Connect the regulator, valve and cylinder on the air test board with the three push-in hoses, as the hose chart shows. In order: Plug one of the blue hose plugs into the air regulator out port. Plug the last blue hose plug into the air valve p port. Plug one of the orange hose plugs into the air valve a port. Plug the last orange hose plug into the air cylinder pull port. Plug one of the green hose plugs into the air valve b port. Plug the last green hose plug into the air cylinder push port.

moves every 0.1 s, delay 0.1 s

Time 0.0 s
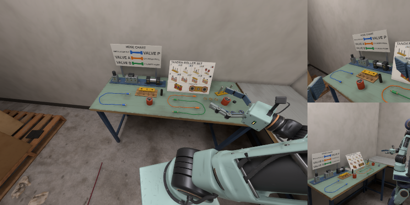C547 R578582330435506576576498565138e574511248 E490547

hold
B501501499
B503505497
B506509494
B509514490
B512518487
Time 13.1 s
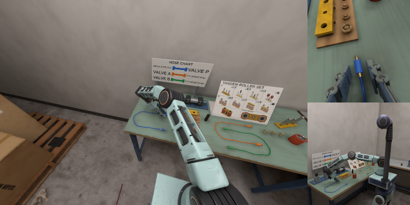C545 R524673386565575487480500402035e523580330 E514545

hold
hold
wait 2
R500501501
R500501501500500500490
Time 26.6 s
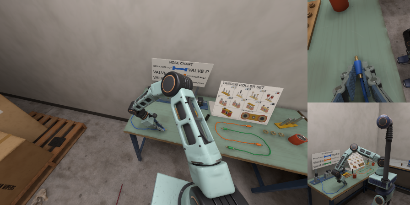C545 R518674350565575493490500401014e524557324 E514545

hold
R500497499
R500492500
R501483502500498500500e506489496
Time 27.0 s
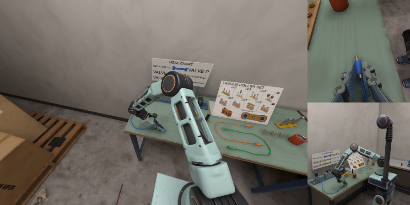C545 R518673349565575493490500401014e524557324 E514545

R502476504500495500500e508484494
R505469509500491500500
R509466514500487500500
R510468520500481500500
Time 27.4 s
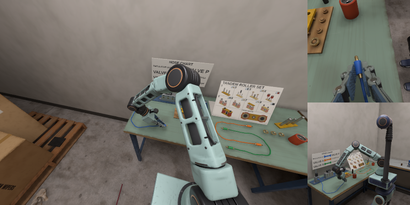C545 R519661352565576500500500400014e528549321 E514545

R512472527500476499500
R512478534500473499500
R510485537500473500500
R509490542500472500500e520488492
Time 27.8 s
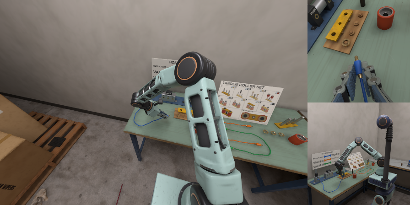C545 R524650365562575523535500406014e533537314 E514545

R509494544500472500500
R509496546500472500500
R508497545500472501500
R509497546501472501500
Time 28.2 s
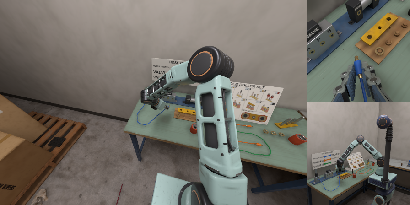C545 R528647384548576545570499429014e541533312 E514545

R510497545501472501500
R509500541500474501500e527502499
R507504536500478501500e525507503
R505510529501483501500
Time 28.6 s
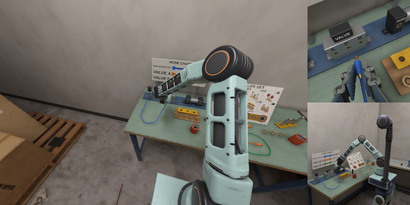C545 R532647402526576559592499461014e552533311 E514545

R504517522501488501500
R503523515501493500500
R503526509
R501524505
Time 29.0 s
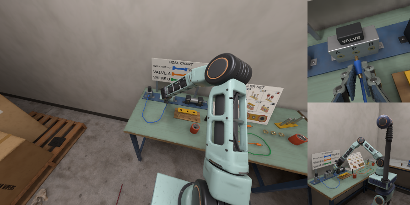C545 R534655411516575563597499476014e557539314 E514545

R501521503500500501500
R500514502
R500509501
hold
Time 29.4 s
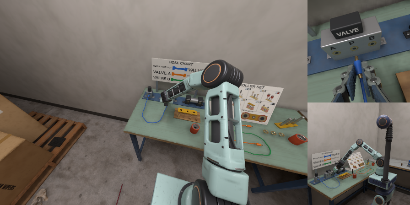C545 R534663412516575564597500476014e558545318 E514545

R500501500
R500500500
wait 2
R501499503
R501499507
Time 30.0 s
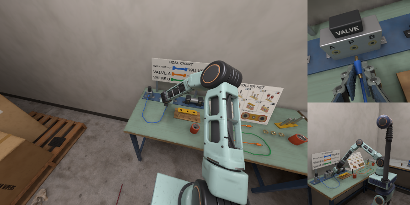C545 R534663413516576564597500476014e558546319 E514545

R501499509
R501498509
R502498507501500500500e502504502
R502499506e503504502
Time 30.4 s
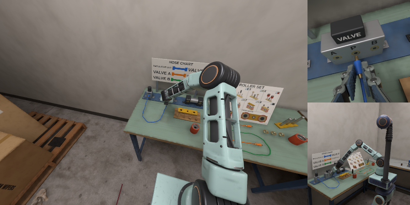C545 R535663416516575564597500476014e557547320 E514545

R502500506e501504502
R501500507e500504502
R502500508
R503499509
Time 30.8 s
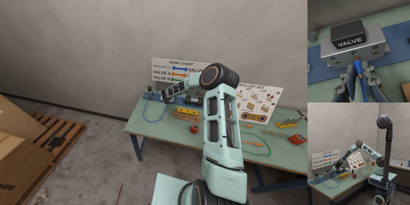C545 R536662419516575564597500475014e558549321 E514545

R505499512501500499500
R505498512502500499500
R506498515
R507497517503500499500
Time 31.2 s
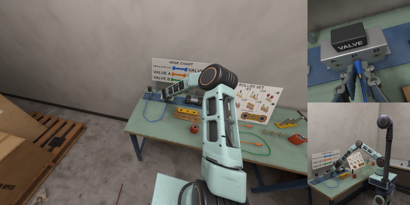C545 R536662421516576564597500476014e558550322 E514545

R507496515
R508495516503500499500
R508494517502500499500
R508493518502500499500
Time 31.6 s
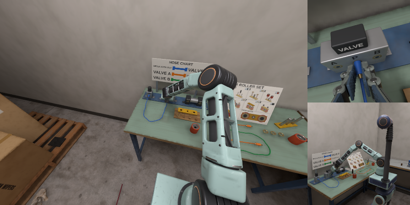C545 R537663422515577562597500476014e558550322 E514545

R509494518504501499500
R509495517507501498500
R509497517508501498500
R508498515508501498500
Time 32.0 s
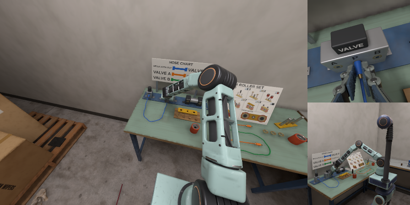C545 R537663422516576563597500476014e558550322 E514545

R506499512505500498500
R504499507501501499500
R502499504499501500500
R500499500498501500500
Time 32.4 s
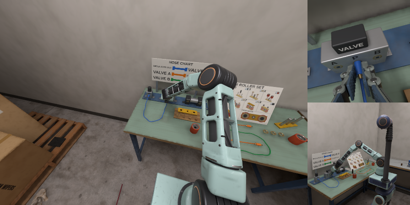C545 R536663422516575564597500476014e557550321 E514545

R500500499
R500500499
hold
hold
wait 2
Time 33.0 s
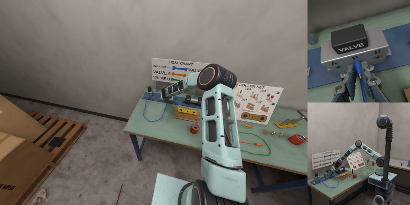C545 R536663421516576563597500475014e556549321 E514545

R500500499500500500504
hold
R500500500499500500510
R500500500499500500509
hold
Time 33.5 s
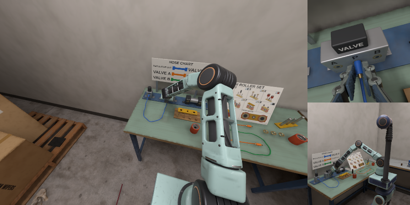C545 R536663421516576563597500475020e556549321 E514545

hold
R500498500500500500506
R499497499
R499492497
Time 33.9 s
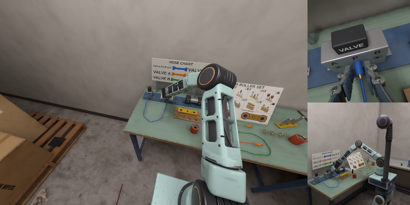C545 R536662421516576563597500475024e556549321 E514545

R499486494
R500480491
R502474488500501500500
R509472486500504500505
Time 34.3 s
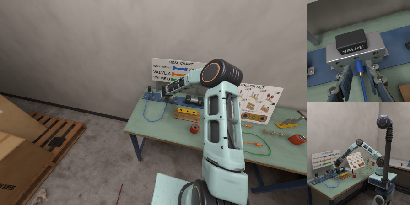C545 R536655418516576563597500475030e556544318 E514545

R519472484500507500500
R530475482500510500506e509478481
R541477481501513500500e511480481
R548481480501516500506e509482481
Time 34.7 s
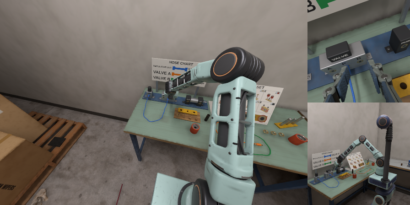C545 R546644411524575561593500464041e558534310 E514545

R552484479500517500500e508485483
R555487478500517499500e508488484
R555491479500517499500e508491487
R556495478500517499500e509494490
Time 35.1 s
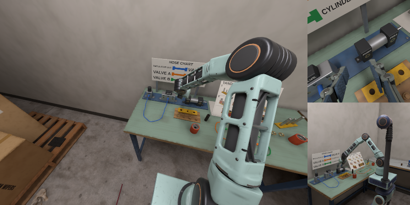C545 R568637402538575555582500442047e562526302 E514545

R556498478500517499500e510496492
R556500477500517499503e510498494
R555500477500517499500e511500495
R555500478501517499500
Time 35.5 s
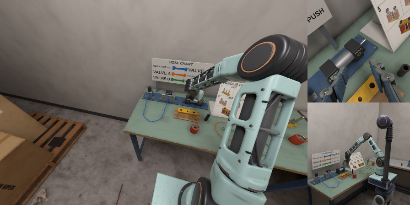C545 R593636392551574543565500424050e567524298 E514545

R557500477501518499500
R556500478500517499500
R555501478500517499500
R553504478500516499500
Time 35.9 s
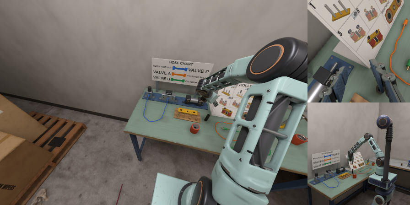C545 R617636382561573529543500410050e572525296 E514545

R551507479500516499500e518512503
R548512480500516499500e519516506
R545516482500515499500e518518509
R543518483500514498500e517520510
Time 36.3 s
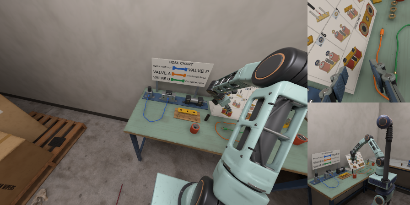C545 R639640373567573514520500402050e579530298 E514545

R543519482500514498500
R543521482500514499500
R542520483500514499500
R538518485501512499500
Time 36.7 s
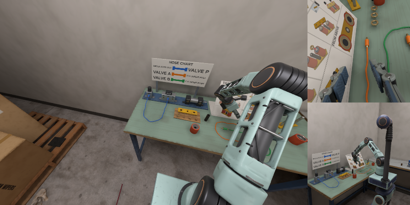C545 R658649365570572498498499400050e587540302 E514545

R532516487501510499500
R524512490500508499500
R517508493500505499500
R509504496500503499500
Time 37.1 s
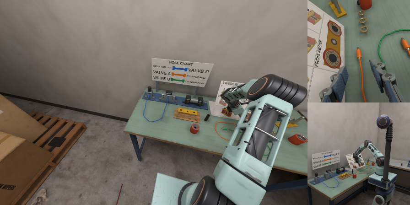C545 R670656359569571488484500401050e593550305 E514545

R503501498
hold
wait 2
R505501500500500500496
R511503500500500500486
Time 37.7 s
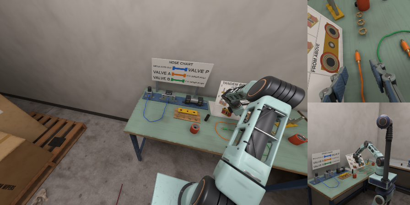C545 R672656359570571487482500402050e594552305 E514545

R520506498500501500500
R527508498500502500487
R530513497e516524498
R527518498500501500496
